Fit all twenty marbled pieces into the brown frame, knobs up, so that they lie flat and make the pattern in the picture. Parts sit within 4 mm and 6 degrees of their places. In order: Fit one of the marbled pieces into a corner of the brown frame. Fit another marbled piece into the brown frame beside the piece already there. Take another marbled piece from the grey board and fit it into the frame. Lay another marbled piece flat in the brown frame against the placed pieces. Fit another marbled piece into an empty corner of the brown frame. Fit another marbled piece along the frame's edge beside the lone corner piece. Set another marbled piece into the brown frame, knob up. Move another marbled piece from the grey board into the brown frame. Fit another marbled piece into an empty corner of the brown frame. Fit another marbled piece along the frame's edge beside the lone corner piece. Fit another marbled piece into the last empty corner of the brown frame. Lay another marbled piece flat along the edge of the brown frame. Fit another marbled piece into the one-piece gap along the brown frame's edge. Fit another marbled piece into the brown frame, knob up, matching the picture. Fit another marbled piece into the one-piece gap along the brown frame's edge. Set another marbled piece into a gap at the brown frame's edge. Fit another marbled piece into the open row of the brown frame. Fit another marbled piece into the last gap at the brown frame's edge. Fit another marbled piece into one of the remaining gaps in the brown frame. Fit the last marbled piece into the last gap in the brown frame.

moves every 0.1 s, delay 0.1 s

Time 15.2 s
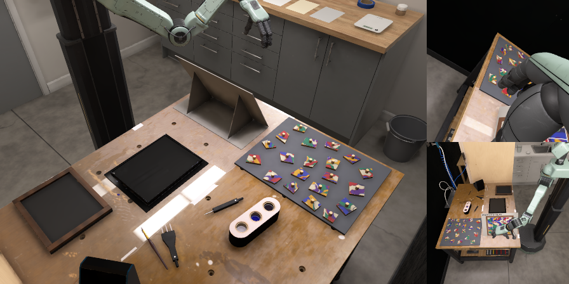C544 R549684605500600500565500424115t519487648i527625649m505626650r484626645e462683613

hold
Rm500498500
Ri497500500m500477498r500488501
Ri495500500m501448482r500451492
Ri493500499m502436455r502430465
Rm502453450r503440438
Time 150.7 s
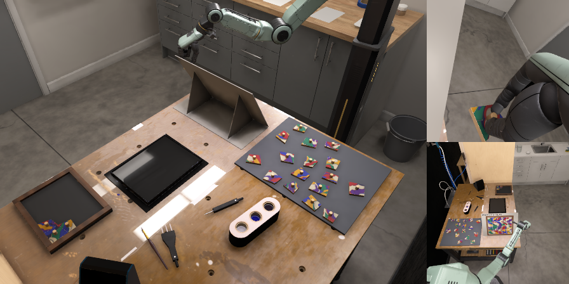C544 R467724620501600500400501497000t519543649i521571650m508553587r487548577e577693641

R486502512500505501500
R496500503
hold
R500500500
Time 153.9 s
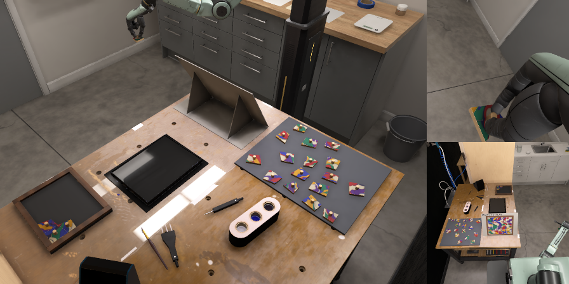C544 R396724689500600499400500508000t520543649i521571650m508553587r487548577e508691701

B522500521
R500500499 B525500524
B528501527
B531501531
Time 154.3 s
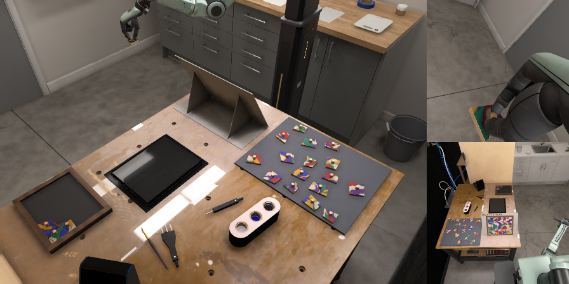C544 R388724681500600499400500501000t520543649i521571650m508553587r487548577e499691701

B534501531
B537501533
B539501537
B542502540
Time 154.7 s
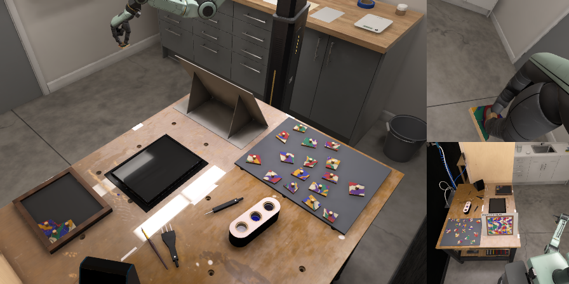C544 R378724669500600499400500490000t520543649i521571650m508553587r487548577e486691701

B544502542
B547502543
B549502545
B551502547
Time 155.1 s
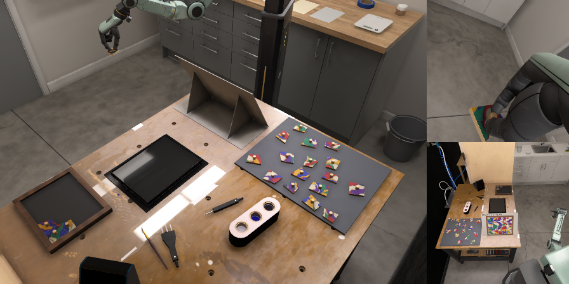C544 R367724651500600499403500476000t520543649i521571650m508553587r487548577e470691698

B553502549
R500500499 B555503552
B557503554
B559503554
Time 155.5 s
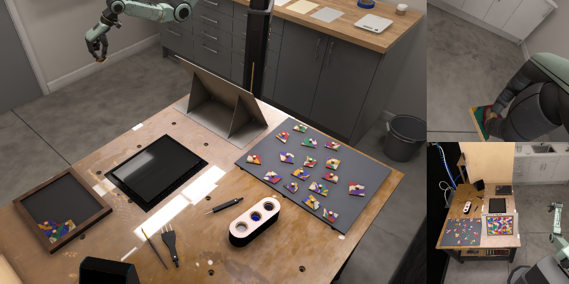C544 R357724628500600499408500461000t520543649i521571650m508553587r487548577e451691691

B560503555
B561503557
B562504558
R501500499 B564504560
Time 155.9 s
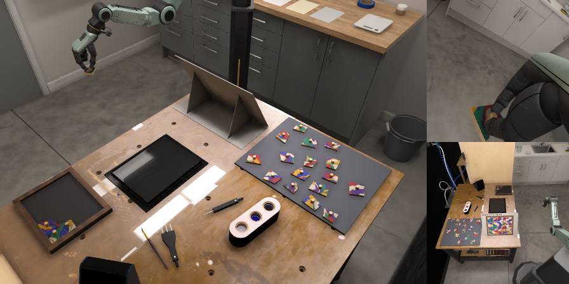C544 R350724602500600499416500445000t520543649i521571650m508553587r487548577e432691681

B565504559
B565504559
B565504560
B566504561
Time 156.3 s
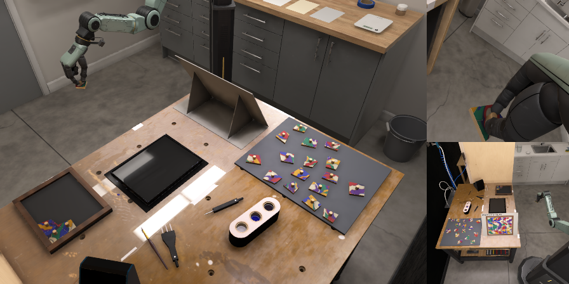C544 R349724573500600499428500430000t520543649i521571650m508553587r487548577e413691666

B567504562
R500501499 B567504562
B566504561
B565504561
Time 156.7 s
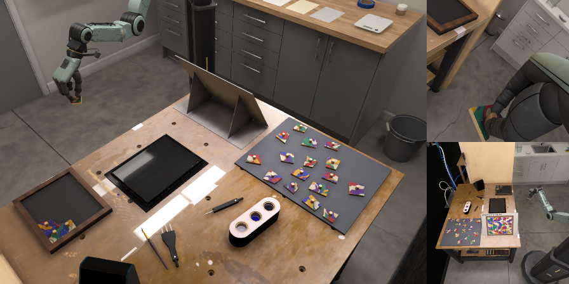C544 R352724544500600500443500418000t520543649i521571650m508553587r487548577e398691647

B566504561
B566504560
B564504559
B563504559
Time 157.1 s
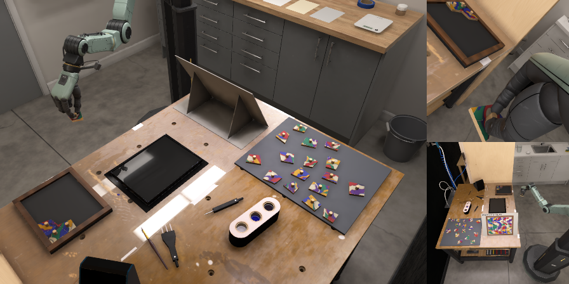C544 R362724516500600500460500408000t520543649i521571650m508553587r487548577e387691627

B563504557
B562504556
B560504555
B558504554
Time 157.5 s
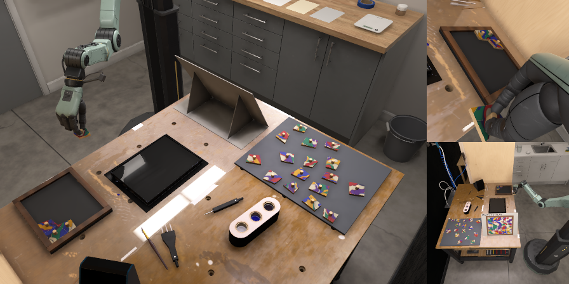C544 R376724492501600500478500402000t520543649i521571650m508553587r487548577e380691605

B556504551
B555504549
B554503546
B552503544
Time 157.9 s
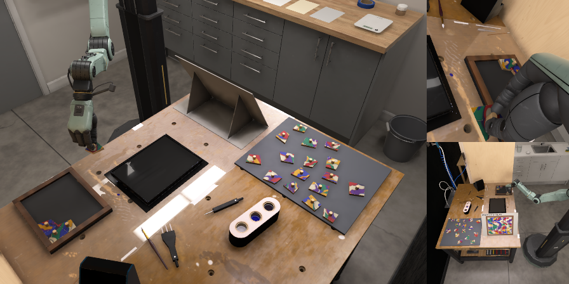C544 R393724473500600500494500400000t520543649i521571650m508553587r487548577e377691585

R499500500 B549503542
B546502540
B544502536
R500499501 B542502535
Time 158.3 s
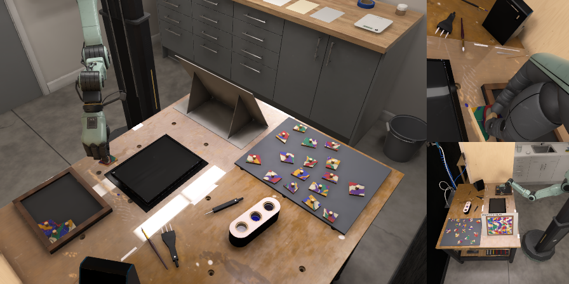C544 R409724459501600500509500400000t520543649i521571650m508553587r487548577e378691568

B540502533
B537501530
R500500500 B534501527
B531501525
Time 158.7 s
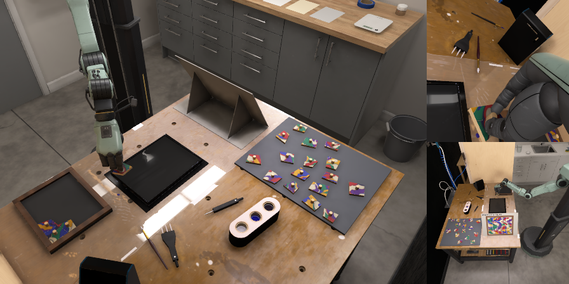C544 R422724449501600500520500402000t520543649i521571650m508553587r487548577e380691555

B528501522
B525500519
B522500516
R498499500 B519500515
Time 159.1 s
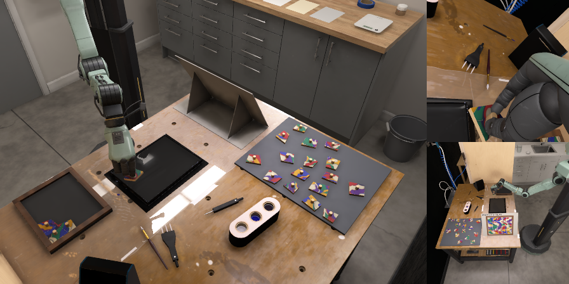C544 R432724444500600500527500404000t520543649i521571650m508553587r487548577e382691545

B516500514
B513500512
B510500509
B507500507
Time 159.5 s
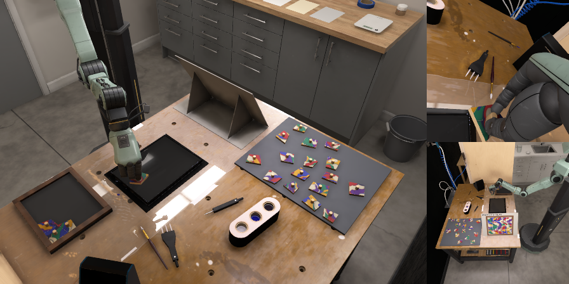C544 R436724440500600500530500405000t520543649i521571650m508553587r487548577e382691540

hold
hold
hold
hold
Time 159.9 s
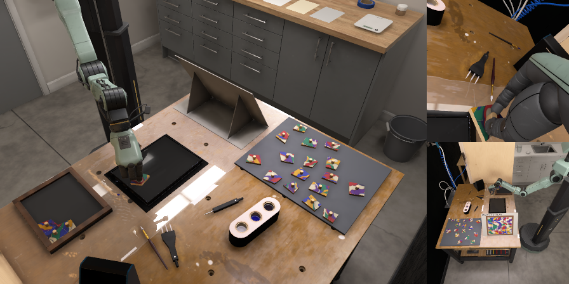C544 R436724440501600500530500405000t520543649i521571650m508553587r487548577e383691540

hold
hold
hold
hold
